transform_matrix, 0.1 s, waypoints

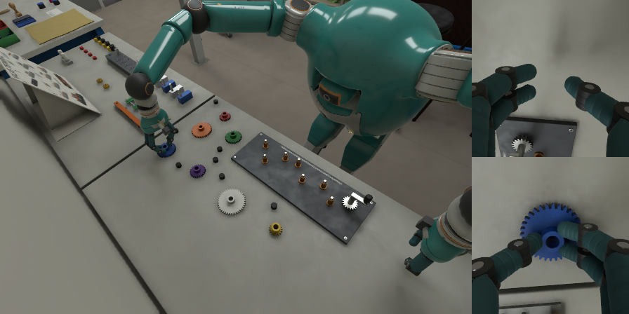R 648 -284 27, 5 1 -100, 99 12 5, 14, tips 0 -16 145, 12 15 146, -12 15 146. L 401 413 71, -6 0 -100, 99 11 -6, 27, tips 0 23 146, 12 -21 147, -12 -22 147. Base. Camera 747 326 639, -32 -52 -79, -77 62 -10
right matrix: -0.117 0.992 0.053 0.648 0.993 0.117 0.012 -0.284 0.005 0.054 -0.999 0.027; gripper: 0.014; thumb: 0.000 -0.016 0.145; index: 0.012 0.015 0.146; middle: -0.012 0.015 0.146
left matrix: -0.112 0.992 -0.058 0.401 0.994 0.112 -0.002 0.413 0.004 -0.058 -0.998 0.071; gripper: 0.027; thumb: 0.000 0.023 0.146; index: 0.012 -0.021 0.147; middle: -0.012 -0.022 0.147
base: 0.000 0.000 0.000

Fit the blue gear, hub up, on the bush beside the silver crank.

right matrix: -0.117 0.992 0.054 0.640 0.993 0.117 0.012 -0.268 0.006 0.055 -0.998 0.051; gripper: 0.001; thumb: 0.000 -0.008 0.142; index: 0.012 0.009 0.144; middle: -0.012 0.010 0.144
left matrix: -0.112 0.992 -0.061 0.402 0.994 0.112 0.000 0.413 0.007 -0.060 -0.998 0.072; index: 0.012 -0.022 0.147; middle: -0.012 -0.023 0.147
